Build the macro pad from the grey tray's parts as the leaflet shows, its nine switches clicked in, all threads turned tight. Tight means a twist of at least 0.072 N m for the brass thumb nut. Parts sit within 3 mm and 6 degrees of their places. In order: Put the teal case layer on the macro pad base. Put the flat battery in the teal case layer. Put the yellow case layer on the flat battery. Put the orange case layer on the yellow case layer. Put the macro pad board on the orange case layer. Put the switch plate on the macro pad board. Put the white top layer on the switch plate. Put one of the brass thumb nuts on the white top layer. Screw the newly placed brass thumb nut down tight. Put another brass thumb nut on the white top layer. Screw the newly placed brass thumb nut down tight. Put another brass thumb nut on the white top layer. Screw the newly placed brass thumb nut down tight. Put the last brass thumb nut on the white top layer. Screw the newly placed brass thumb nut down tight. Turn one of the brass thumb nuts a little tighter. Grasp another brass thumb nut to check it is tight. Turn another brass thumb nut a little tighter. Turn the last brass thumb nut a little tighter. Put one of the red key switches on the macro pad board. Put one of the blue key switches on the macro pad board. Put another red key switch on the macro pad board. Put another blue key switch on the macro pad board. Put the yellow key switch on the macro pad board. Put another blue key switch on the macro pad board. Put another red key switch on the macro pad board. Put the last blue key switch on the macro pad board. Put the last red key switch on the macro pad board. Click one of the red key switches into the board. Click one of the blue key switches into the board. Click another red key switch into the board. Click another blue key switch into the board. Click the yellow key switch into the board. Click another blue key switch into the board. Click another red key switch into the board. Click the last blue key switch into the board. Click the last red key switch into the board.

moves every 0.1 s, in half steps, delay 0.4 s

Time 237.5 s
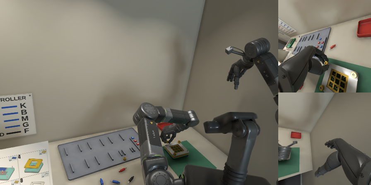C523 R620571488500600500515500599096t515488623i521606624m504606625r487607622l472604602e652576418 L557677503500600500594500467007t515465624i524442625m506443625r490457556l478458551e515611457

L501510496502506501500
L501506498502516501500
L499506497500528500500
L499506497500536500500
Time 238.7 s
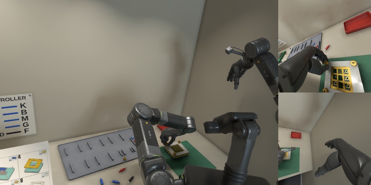C523 R620571488500600500515500599096t515488623i521606624m504606625r487607622l472604602e652576418 L557681502499600504579503438007t514464624i524442625m506442625r490457556l478458551e508611456

Lt500495499i499504499m500501500
Lt499500500i500501500m500501500
Lt500501500i500499500m500499500
Lt500501500i500499500m500498500
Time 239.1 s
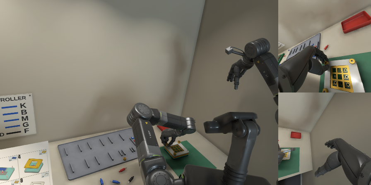C523 R621571488500600500515500599096t515488623i521606624m504606625r487607622l472604602e652576418 L558682502499600503577503436007t515465624i524442625m506443625r490457556l478458551e508611456

Lt500502500i500498500m500497500
L499498497t500503500i500497500m500497500
Lt500503500i499497500m500497500
Lt500501500
Li500498500m500498500r500500503l500501503
Lt500501500m500498500r500501503
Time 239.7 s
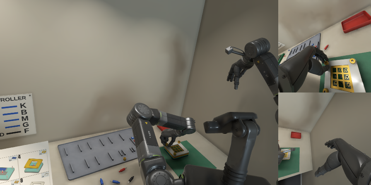C523 R620571488500600500515500599096t515488623i521606624m504606625r487607622l472604602e652576418 L557682502498600503577503436013t514467624i524439626m506440625r490457556l478458551e508611456

L498496508499498497500r500502507l501502506
L494496521495494496500r500501504l500501504e506500502
L491498522494490498500t501500500l500500503
L494498506498488499500r500500502l500500502
